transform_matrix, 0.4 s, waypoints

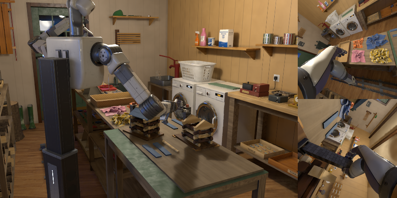R 605 -385 198, 80 -53 -29, 56 83 2, 28, tips 15 25 124, 24 68 125, 6 68 125, -10 43 56, -22 42 51. L 480 380 611, 0 0 -100, -100 0 0, 96, tips 15 12 123, 21 -106 124, 4 -106 125, -13 -107 122, -28 -104 102. Base. Camera -947 -1183 685, 79 56 -23, 58 -82 0
right matrix: -0.226 0.556 0.799 0.605 0.179 0.831 -0.527 -0.385 -0.957 0.024 -0.288 0.198; gripper: 0.028; thumb: 0.015 0.025 0.124; index: 0.024 0.068 0.125; middle: 0.006 0.068 0.125; ring: -0.010 0.043 0.056; little: -0.022 0.042 0.051
left matrix: 0.001 -1.000 0.000 0.480 -1.000 -0.001 -0.001 0.380 0.001 0.000 -1.000 0.611; gripper: 0.096; thumb: 0.015 0.012 0.123; index: 0.021 -0.106 0.124; middle: 0.004 -0.106 0.125; ring: -0.013 -0.107 0.122; little: -0.028 -0.104 0.102
base: 0.000 0.000 0.000

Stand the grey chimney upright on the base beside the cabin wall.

right matrix: -0.237 0.549 0.801 0.606 0.184 0.835 -0.518 -0.385 -0.954 0.025 -0.299 0.194; gripper: 0.013; thumb: 0.018 0.063 0.109; index: 0.021 0.048 0.118; middle: 0.005 0.049 0.117; ring: -0.010 0.044 0.055; little: -0.021 0.041 0.051
